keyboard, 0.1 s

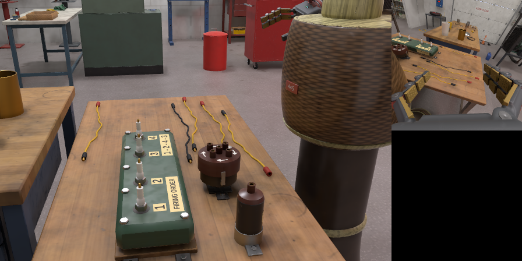R 271 200 1390, -89 37 -26, -36 -24 90, 132. Base. Camera 512, 0 39 92, 100 0 0

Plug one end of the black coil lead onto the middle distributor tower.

> a4 s9 i1 q2 l1
